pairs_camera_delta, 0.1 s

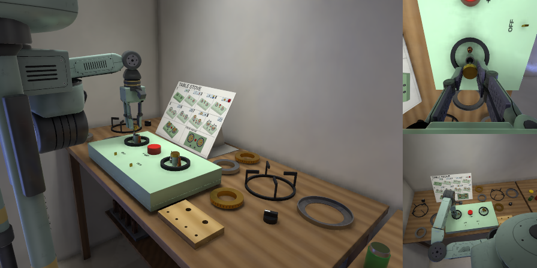R -268 -43 1076, -3 95 31, -76 19 -62, 28. Base. Camera 445, 3 -95 -31

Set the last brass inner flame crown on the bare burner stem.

position x=+2 y=+2 z=-2 grip=-28 | base forward=+0 left=+0 turn_left=+0.0
